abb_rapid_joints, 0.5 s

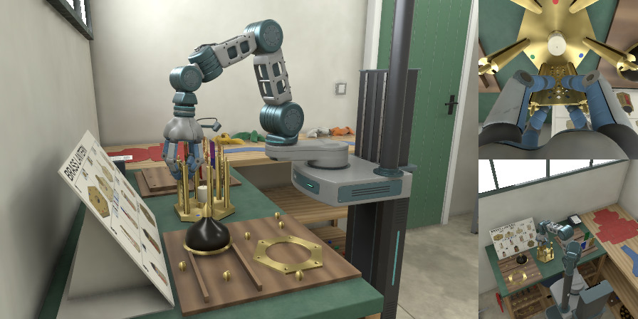R joints 12 -29 10 111 -1 53 -32, 577 74 129, 9 3 -100, 65 76 9, 21, tips 0 -20 157, 21 0 157, 0 20 157, -21 0 157. Torso joints 586. Base. Camera 693 1013 394, -28 -93 -24, -96 30 -1
MoveAbsJ [12.0,-28.5,10.2,111.3,-0.7,52.9,-32.3], vmax, fine, tool0;
g_MoveTo 21.5;
Set_thumb [0.0,-20.2,156.9];
Set_index [20.6,0.0,157.5];
Set_middle [0.0,20.3,157.4];
Set_ring [-20.8,0.0,157.1];
Set_torso [585.6];
Set_base [0.0,0.0,0.0];

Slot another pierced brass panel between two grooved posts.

MoveAbsJ [11.6,-27.8,7.1,107.1,-0.9,60.2,-32.5], vmax, fine, tool0;
g_MoveTo 24.5;
Set_thumb [0.0,-22.2,156.9];
Set_index [22.6,0.0,157.6];
Set_middle [0.0,22.4,157.5];
Set_ring [-22.7,0.0,157.2];
